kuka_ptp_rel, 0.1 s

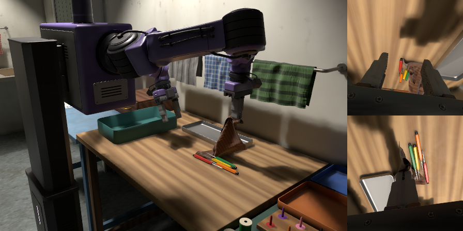R joints 119 62 51 113 -57 -87 -19, 465 -282 199, 0 0 -100, -100 1 0, 2. L joints 58 39 102 117 -86 -83 8, 394 3 130, 1 -41 -91, 100 0 1, 60. Torso joints 822. Base. Camera -330 -939 536, 58 75 -32, 79 -62 -1

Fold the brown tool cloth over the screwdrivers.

R: PTP_REL {A1 0.63, A2 -0.50, A3 0.13, A4 0.33, A5 0.78, A6 -0.40, A7 0.77}
R: GRIP(3.5)
L: PTP_REL {A1 0.04, A2 0.01, A3 -0.05, A4 0.04, A5 0.00, A6 0.01, A7 0.05}
